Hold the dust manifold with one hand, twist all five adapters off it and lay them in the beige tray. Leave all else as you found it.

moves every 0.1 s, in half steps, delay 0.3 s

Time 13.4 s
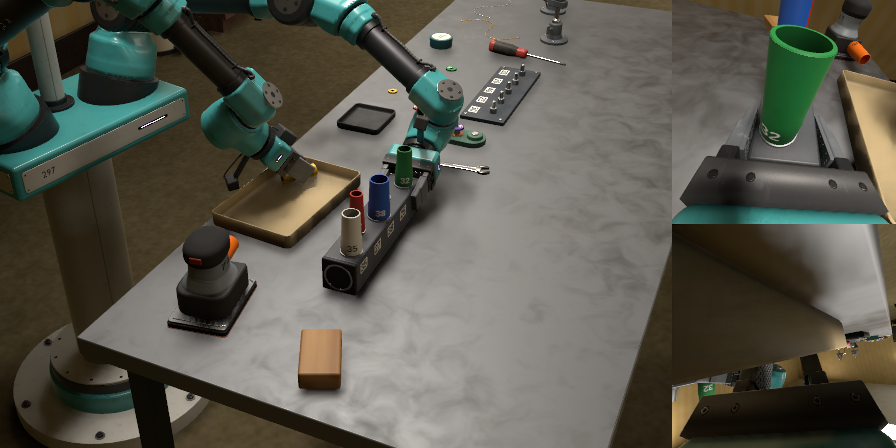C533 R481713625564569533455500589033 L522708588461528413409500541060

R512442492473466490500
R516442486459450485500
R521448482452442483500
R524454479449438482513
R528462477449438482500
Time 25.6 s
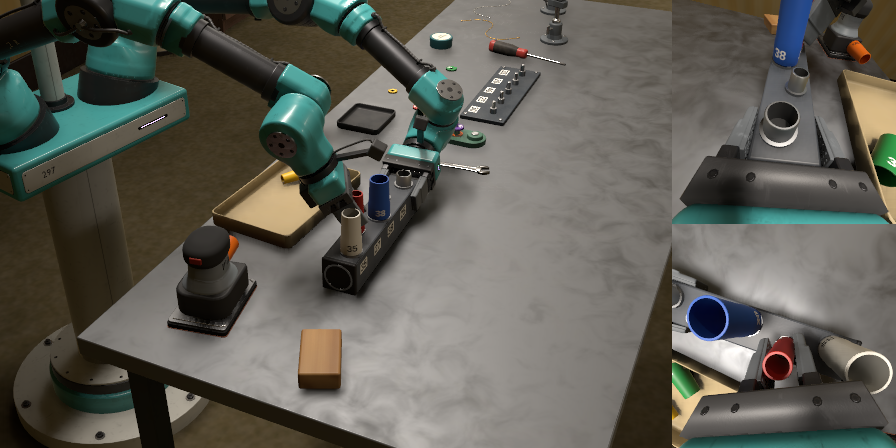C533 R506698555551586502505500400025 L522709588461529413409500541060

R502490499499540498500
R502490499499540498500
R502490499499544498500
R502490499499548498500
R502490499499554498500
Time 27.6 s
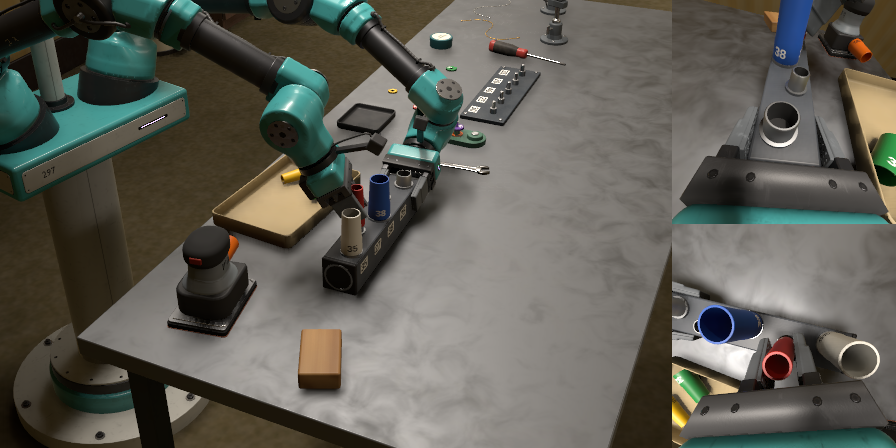C533 R506696555551586498496500400025 L522709588461530413409500541060

R500498500498540501500
R500498500498540501500
R500498500500542500500
R501496502500546500500
R500494500500552500500
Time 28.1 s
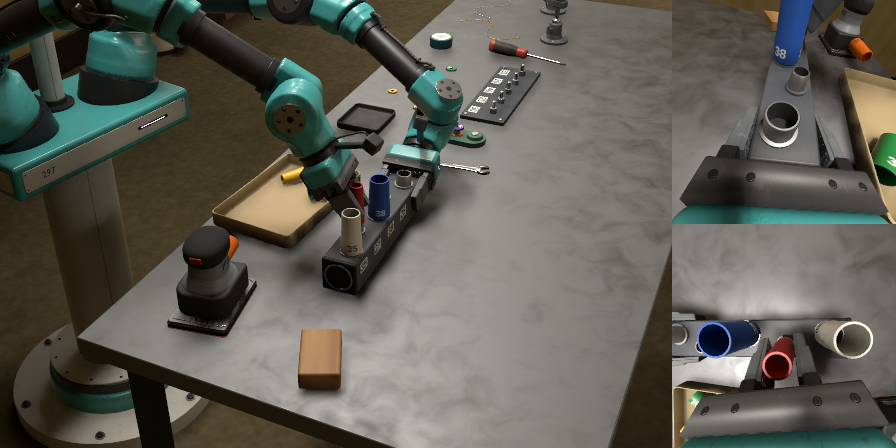C533 R506694555549586486472500404025 L522709588461531413409500541060

R500492500499554498500
R502488499499536498500
R503484501
R500488500
hold
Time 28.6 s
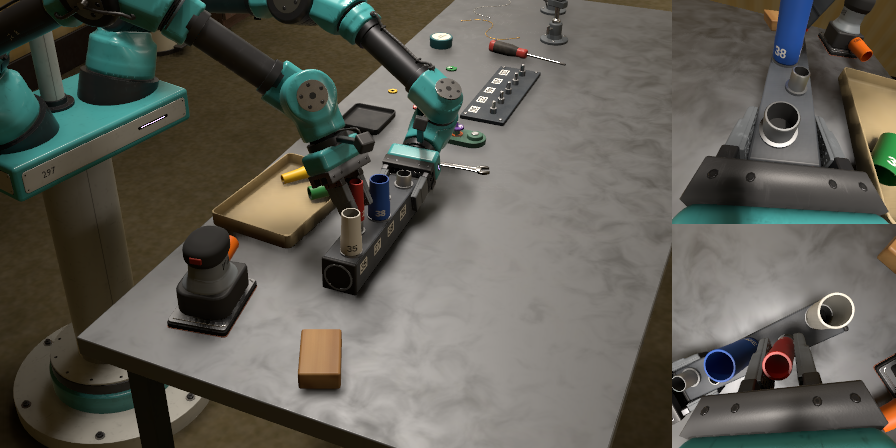C533 R505693555537586464431500428025 L522709588461531413409500541060

hold
hold
R482498528515516499500
R461496556532532495500
R447498578543546491500
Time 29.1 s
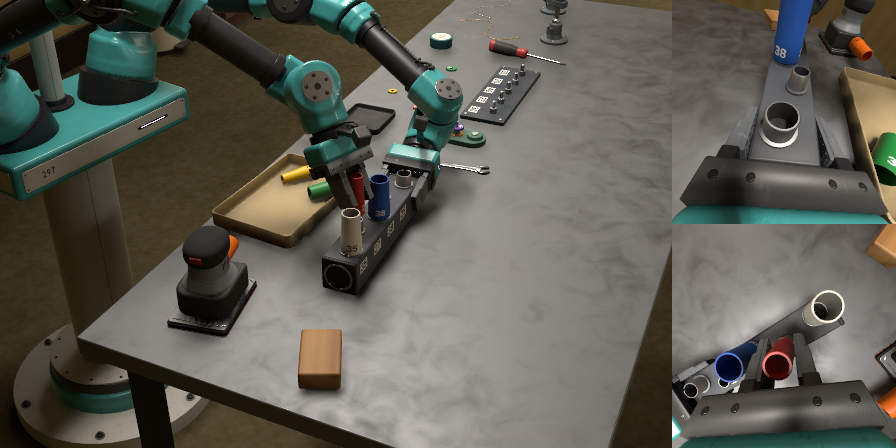C533 R506690555535586462427500432025 L522709588461531413409500541060

R440504589554556490500
R440508595560560489500
R442512593562560491500
R448516586562560491500
R450518581562562489500
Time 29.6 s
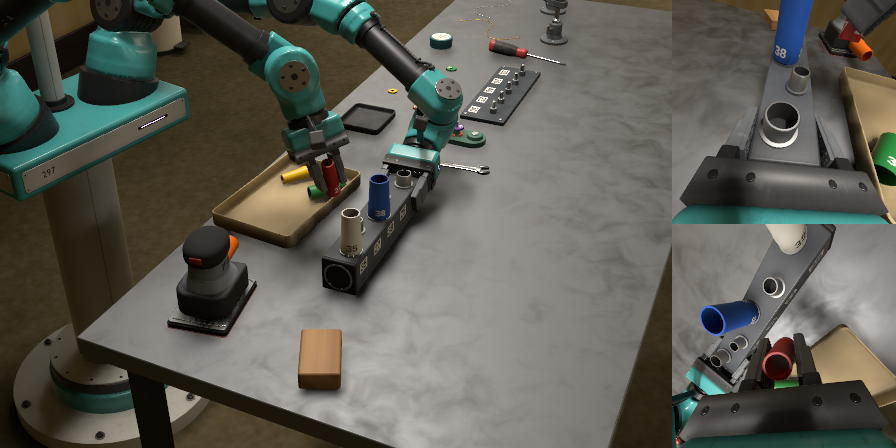C533 R493690573531593483408525469025 L522709588461531413409500541060

R455522575560562489500
R461522569560560489500
R468524558554554491500
R474524545548548492500
R478526540543542491500
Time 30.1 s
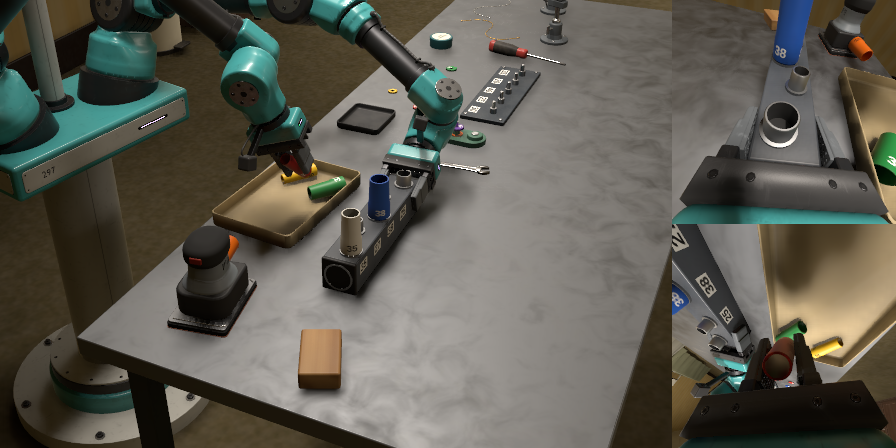C533 R480695595541590516414532539025 L522709588461531413409500541060

R483526531538538493500
R488528526534534494500
R490534520532530493500
R493536515528526494500
R494538508518516496500
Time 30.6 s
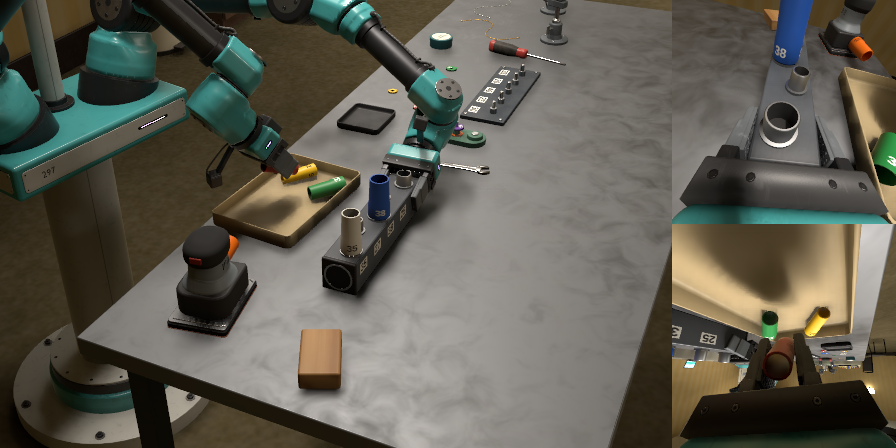C533 R473702606556577530441513579025 L522709588461531413409500541060

R498538505508508497500
R498528501504502499500
R501514502502500499510
R500506500
hold
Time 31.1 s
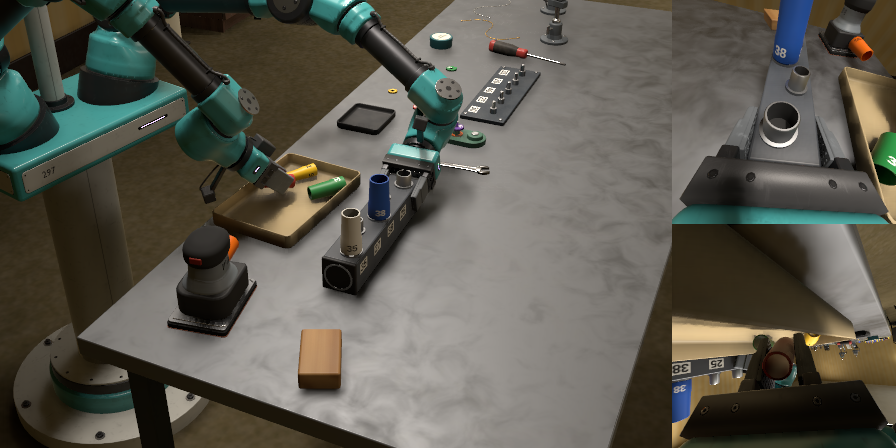C533 R472712609564570532455500589025 L522709588461531413409500541060

hold
hold
hold
R503478497496498501500
R504456494492494503500
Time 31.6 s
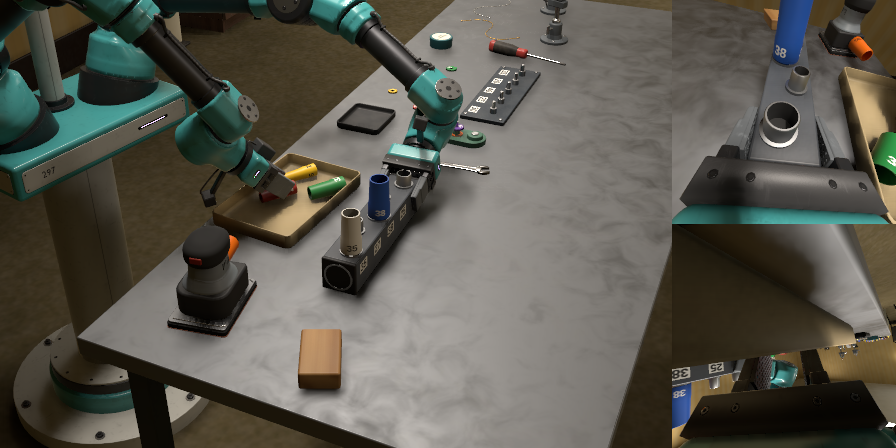C533 R472713609564569533455500589035 L522709588461531413409500541060

R506450494485486505500
R509458490477480508500
R515464488472476510500
R516466486470476511500
R519468483468474511500
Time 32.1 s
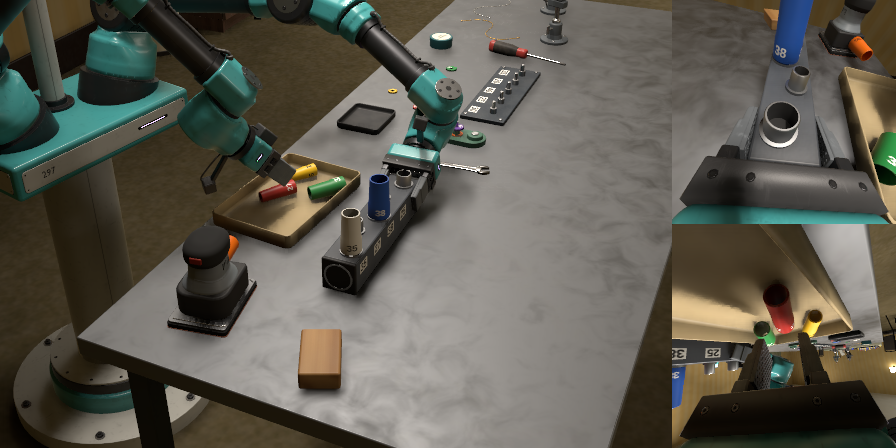C533 R472704608560573531448506585035 L522709588461531413409500541060

R521472480468474511500
R524472479466472512517
R530470470460466514500
R535470466452460515500
R542470458447454517500
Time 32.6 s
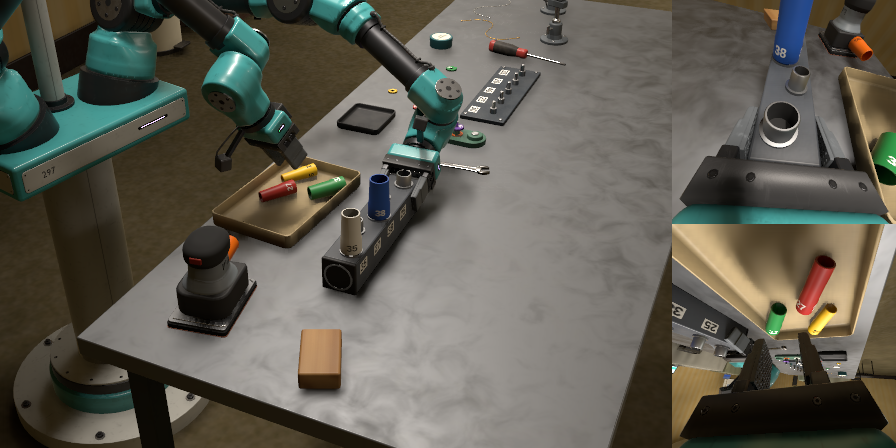C533 R477696604546586522428521566037 L522709588461531413409500541060

R553470452442450521500
R562472442438448522500
R569474437435446521500
R579480436437446520500
R593486438438446522500
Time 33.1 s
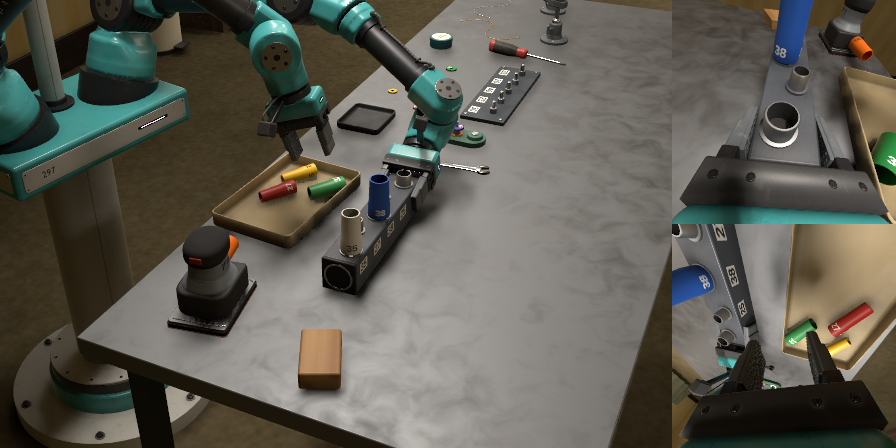C533 R489687593528596492406529518052 L522709588461531413409500541060

R584502438445452519500
R562520440456462513500
R538540446471476508500
R523556462
R515560469
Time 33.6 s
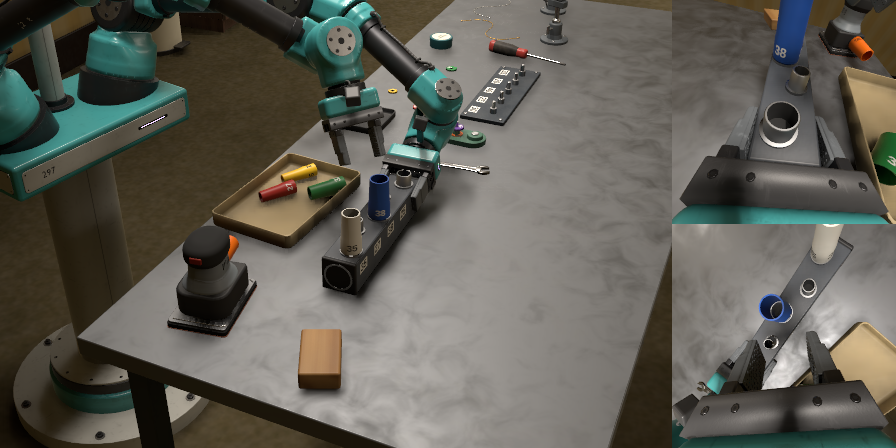C533 R510683576524585454407506463052 L522709588461531413409500541060

R512552474
R508540480
R505524490500498500460
R503508497500498500460
R502504499500500500460
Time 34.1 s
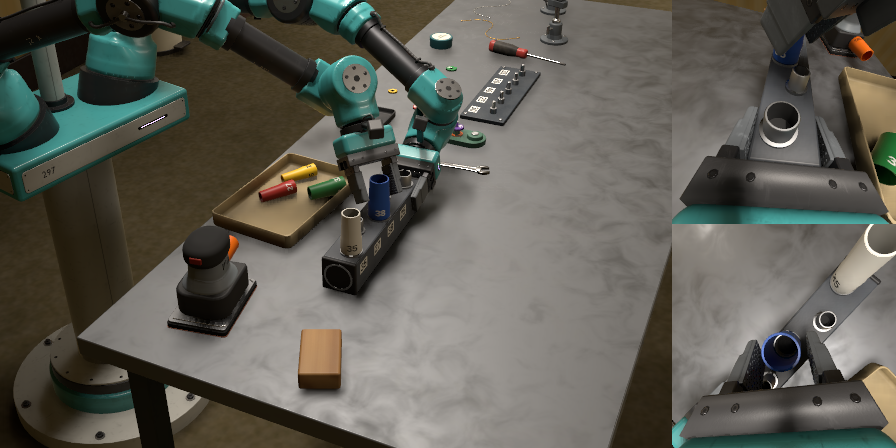C533 R515696567526582448410500456052 L522709588461531413409500541060

R500502500500500500460
R501502502500500500463
L497514499
hold
hold
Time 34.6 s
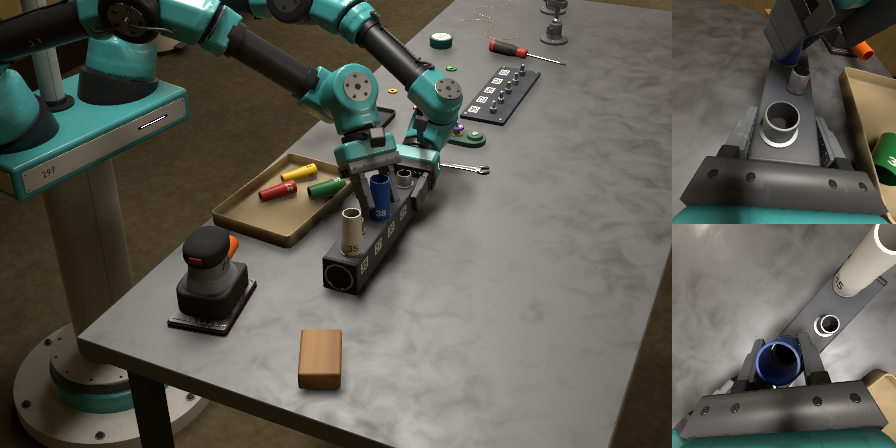C533 R515698566526581448410500455036 L522709588461531413409500541060

R503498501500476500500 L497516499504500499500
R503492501500452500500 L497516499506500498500
R502490499500442500500
R500490500500440500500
R501490502500442500500
R500490500499454498500 L496516501
R500488500499488498500
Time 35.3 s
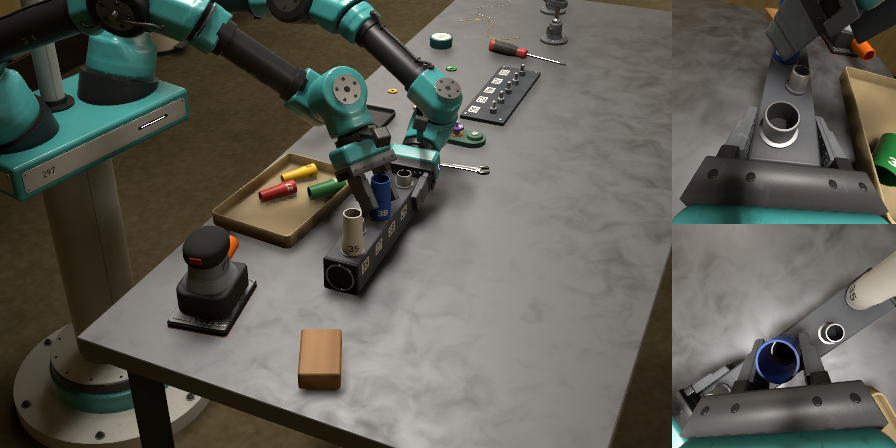C533 R516698566538582457425500434036 L522709588462532413408500540060

R499488498498526501500
R501488497498550501500 L498516501
R501488497499558498500
R501488497499560498500
R499488498497552499500
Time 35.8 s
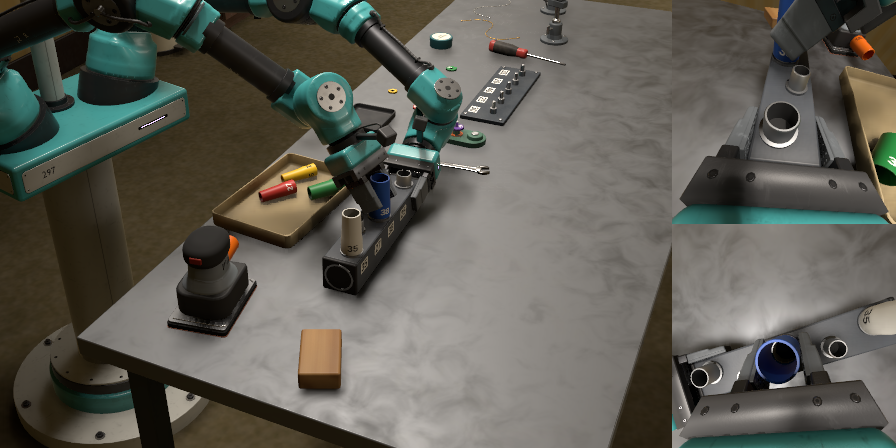C533 R516697566548582468444500417036 L522709588461532414409500541060

R502488499497514499500
R502490499499470498500
R502490499499446498500
R500490500499440498500 L496516499504502499500
R500492500500446500500
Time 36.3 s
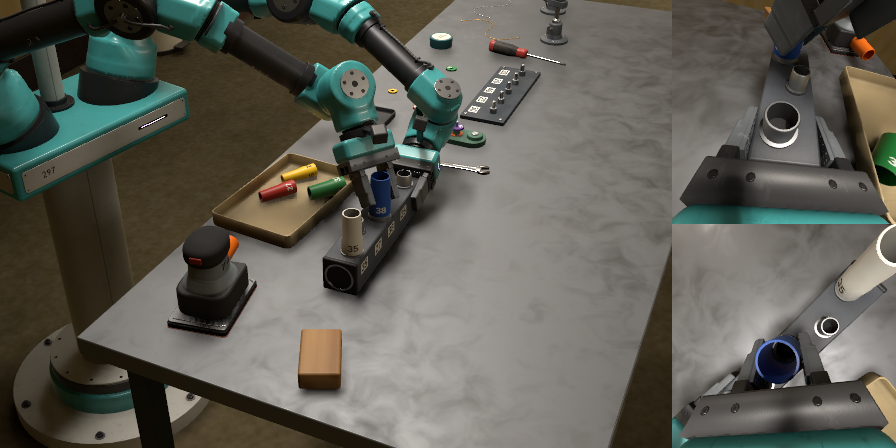C533 R516696566529582451414499448036 L522709588462532414409500541060

R500492500500456500500 L496516501
R500494500500490500500
R500494500500528500500
R499492498498550501500
R499492498497556499500
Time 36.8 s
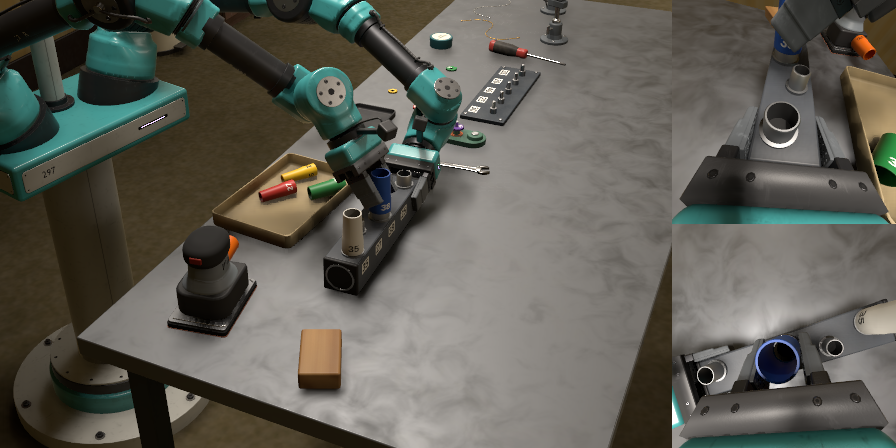C533 R516695566548582468444500417036 L522709588462533414409500540060

R500494500500556500500
R500490500500552500500
R500490500498532501500
R500488500498512501500
R500492500
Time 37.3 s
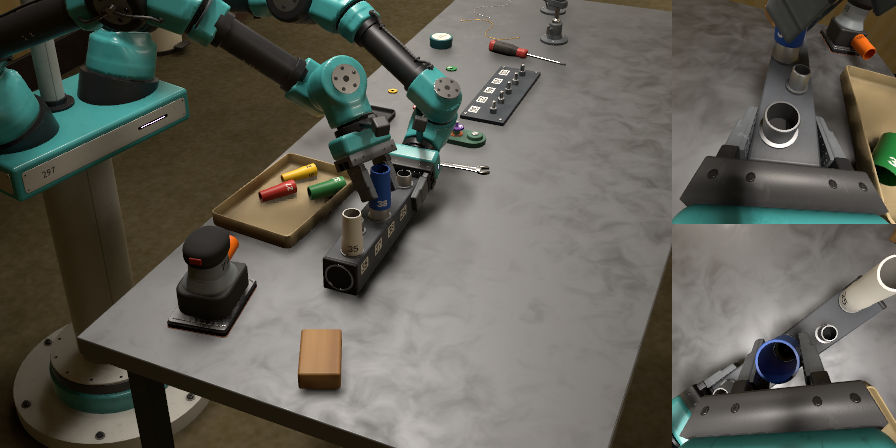C533 R516693566533581453418500443036 L522709588462533414409500541060

R500496500
hold
hold
R474500509517514494500
R447498519534530488500
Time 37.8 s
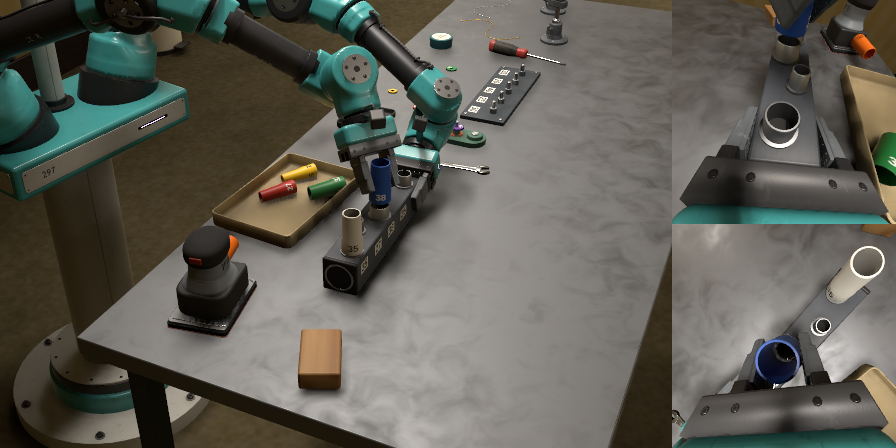C533 R516690566526581448410500456036 L522709588462533414409500541060

R430498525550542485500
R424506531559548481500
R422510532563554480500
R427514532565556479500 L498514501504500499500
R432520530567556479500
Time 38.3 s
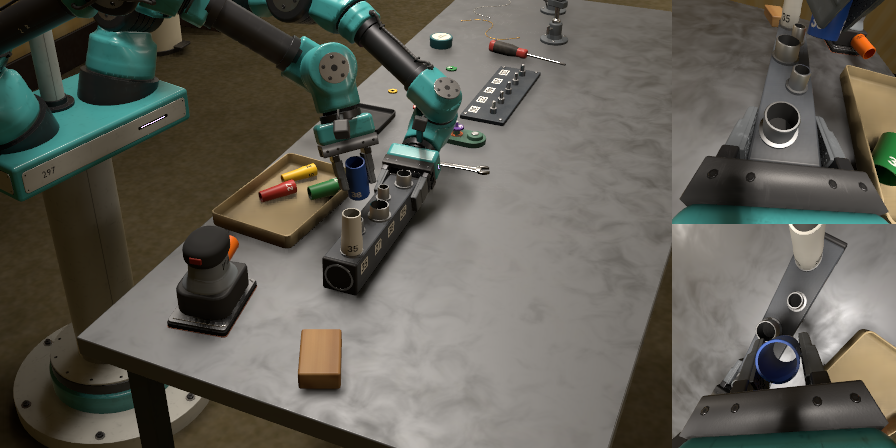C533 R504690570524591466404518481036 L522709588461533414409500541060

R437522526565554479500
R447522523561552481500
R455524522558550479500
R462528518555548481500
R467530514552544484500
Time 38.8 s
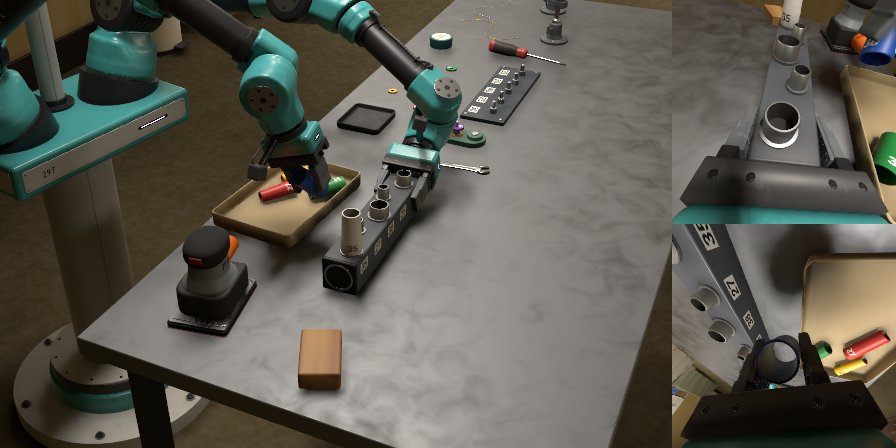C533 R486695578536593508415529544036 L522709588461533414409500541060

R472534512548538485500
R480540509543536485500
R487544505534528488500
R492544503519516493500
R496538501509506497500
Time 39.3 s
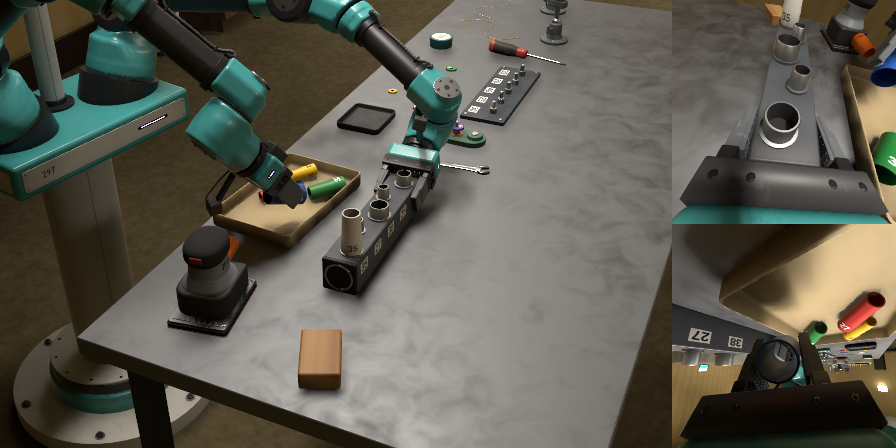C533 R477702582555578528442511581036 L522709588462534414409500541060

R498522501
R497512499500500500510
hold
hold
hold
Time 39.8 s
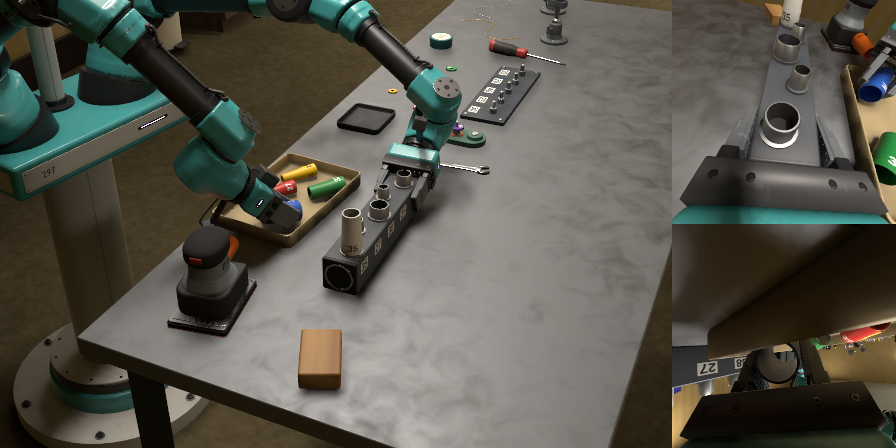C533 R475712583564569533455500589036 L522709588462534414409500541060

hold
hold
hold
hold
hold
hold
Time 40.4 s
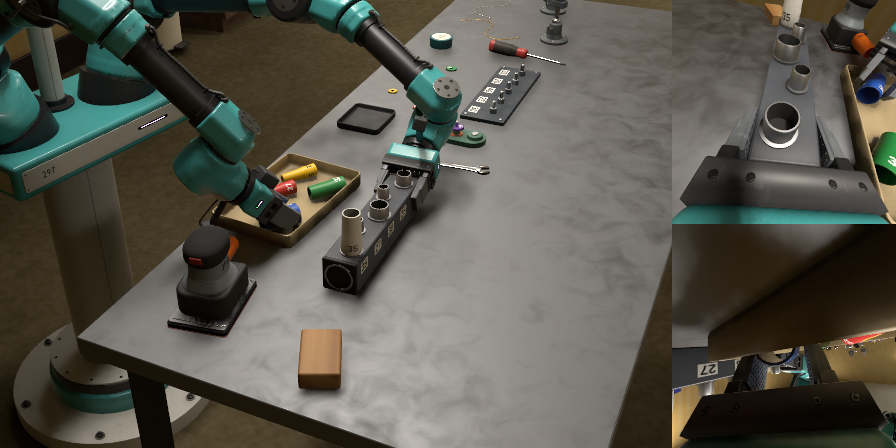C533 R475713583564570533455500589046 L522709588462534414409500541060

R503476497496496501500
R504452494489492504500
R507442489477482508500
R509444484464470513500
R515450476457462515500
R518452472454460519503
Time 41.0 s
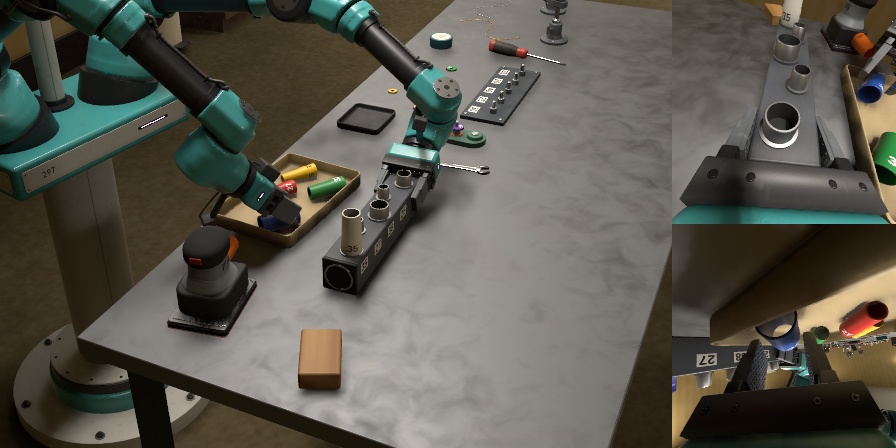C533 R475707582562572532452503588046 L522709588462534414409500541060

R522456465448458521500
R527458457442452521500
R533464450438448522500
R538468446436446523500
R541472443436448523500
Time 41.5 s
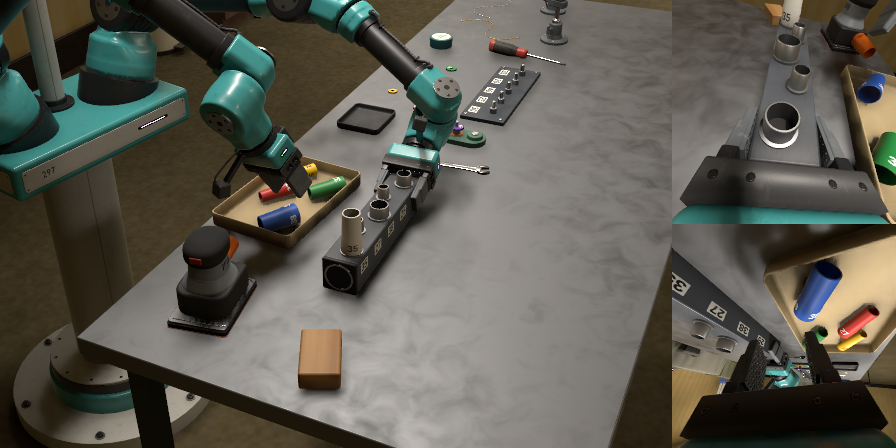C533 R479694576542589517424524561049 L522709588462534414409500541060

R546474439436448523500
R551480435438448522500
R559484433438448524500
R554500436445454519500
R541522441457464515500
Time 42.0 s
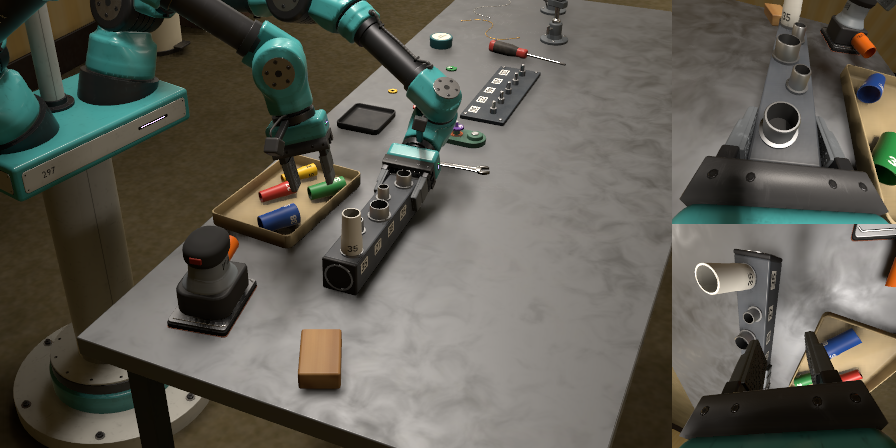C533 R489685561524595478403525502049 L522709588462534414409500541060

R525542451474478509500
R518554462487490505500
R515556469
R510552475
R508538480
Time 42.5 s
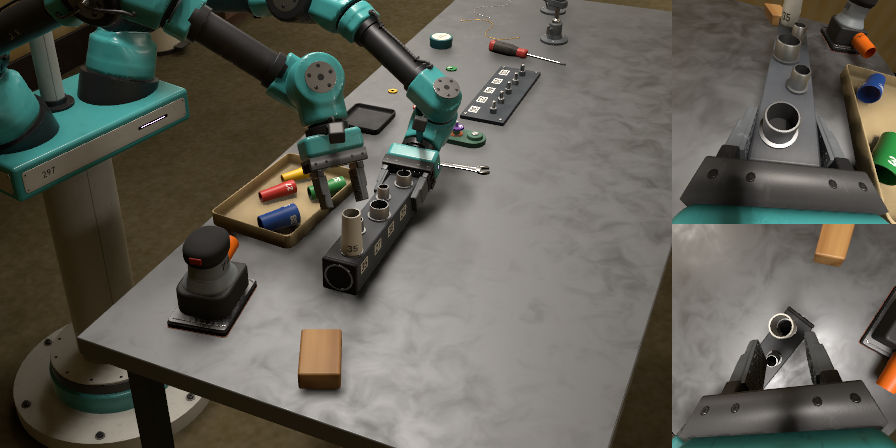C533 R501687545523582448408501461049 L522709588462534414409500541060

R505522490499500498460
R501510496499500498460
R499504498500500500460
R502500499500500500466
L497514499
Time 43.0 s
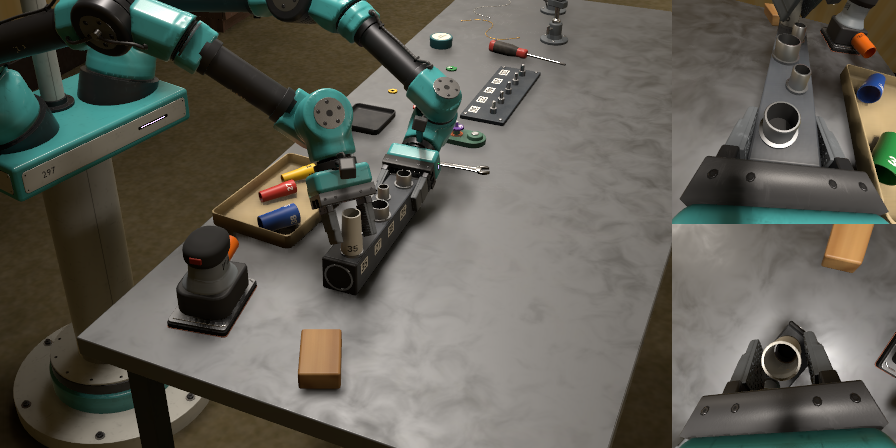C533 R504698540523581446409500460043 L522709588462534414409500541060

hold
hold
R502496499502468499500 L498516501504502499500
R503490501502438499500 L498516501506502498500
R500490500500430500500
R501488502498434501500
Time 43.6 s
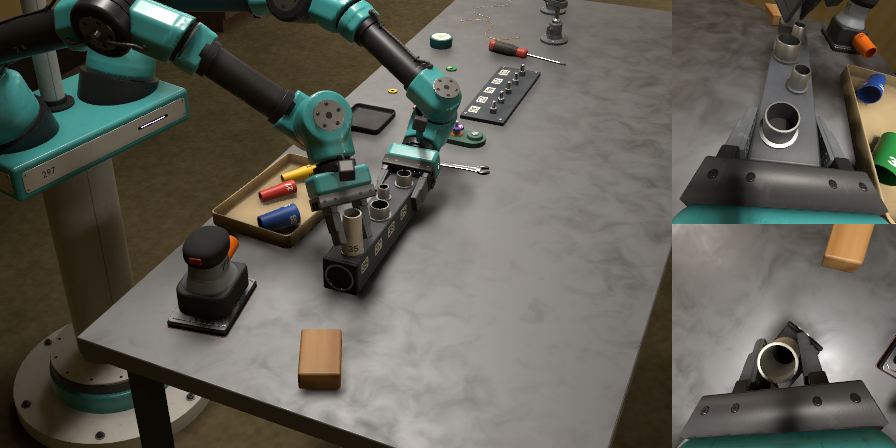C533 R504698539524581446409500460033 L522709588462534414409500541060

R500490500499442498500
R500490500499452498500 L498516501
R499492498500458500500
R499490498498462501500
R499490498498462501500
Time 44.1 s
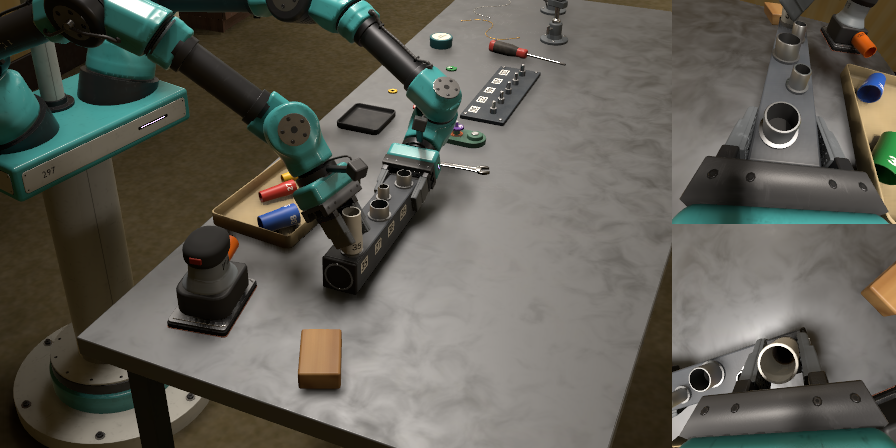C533 R504697540550581470447501415033 L522709588462535414409500541060

R499490498498462501500
R499492498500460500500 L498516501506500498500
R499492498500456500500
R499488498499478498500
R497488497497514499500
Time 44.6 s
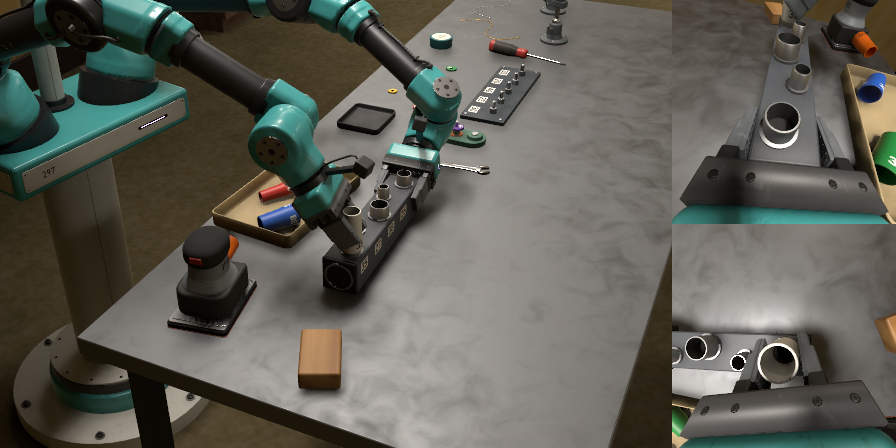C533 R504697540556582488479500402033 L522709588462535415409500541060

R497488497498536501500
R499490496499542498500
R501490496499540498500
R499492498500536500500
R499492498497536499500
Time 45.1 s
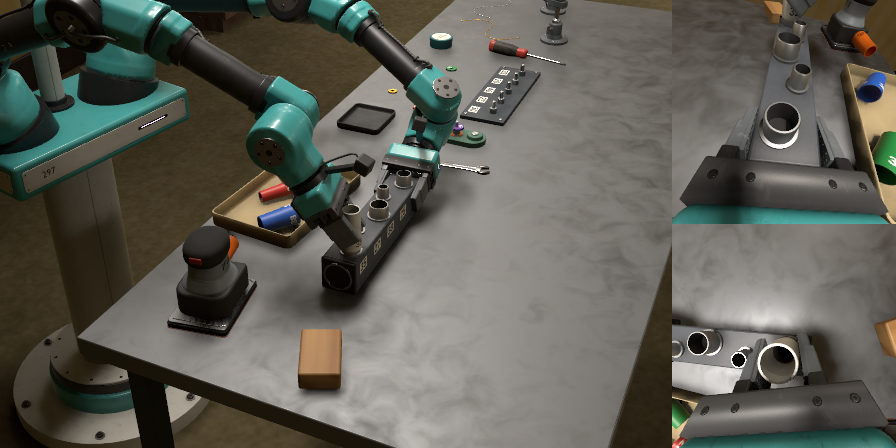C533 R504696540556582489480500402033 L522709588461535415409500541060

R499492498497540499500
R501492497499546498500
R502492499500556500500
R500494500500564500500
R500492500500568500500
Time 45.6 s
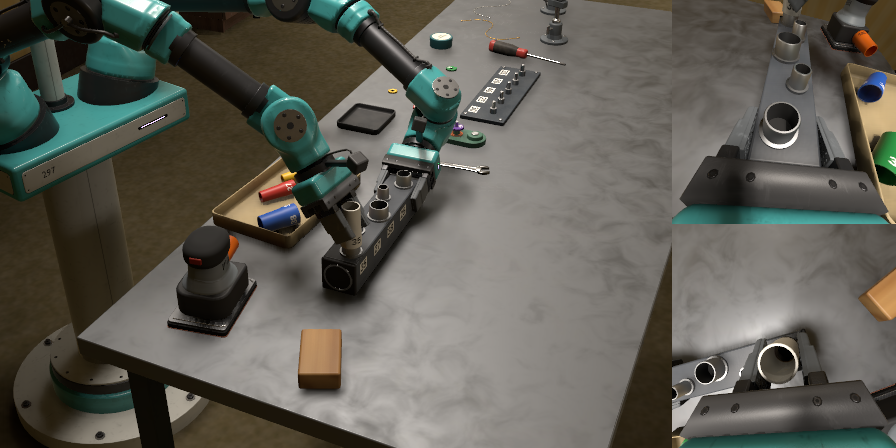C533 R504694539548581467443500418033 L522709588461536415409500541060

R500492500500558500500
R501486502498532501500
R500488500
R500492500
hold
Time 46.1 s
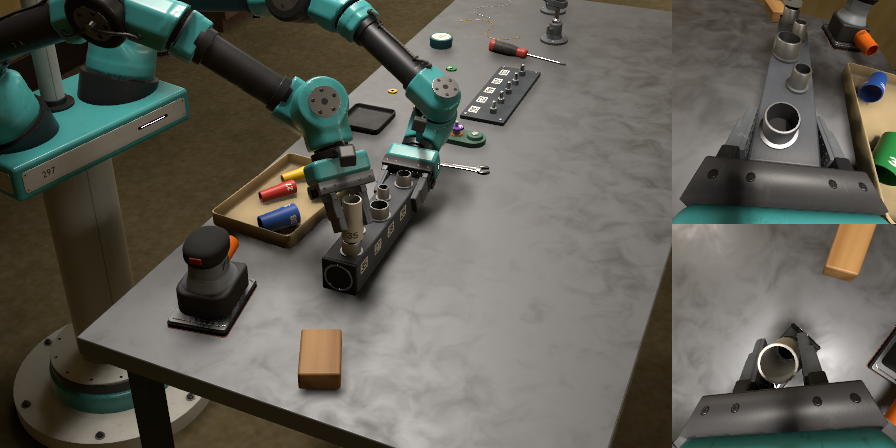C533 R504692539526581448410500456033 L522709588462536415409500541060

hold
hold
R479500524513512495500 L498508501502500499500
R457498551528524490500 L500502500500500500520
R437496575543536485500 L500500500
R425506588553544481500
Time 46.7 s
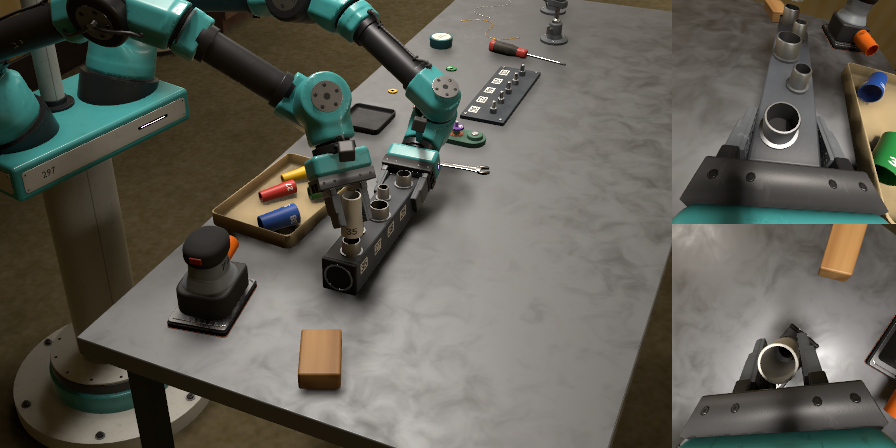C533 R504690539524581446409500459033 L522709588462536415409500541060

R421510594558550479500
R423514595565552479500 L501498502
R428516591567552479500 L508492516
R434520585564552477500 L516486533
R444522575558550479500 L521476548
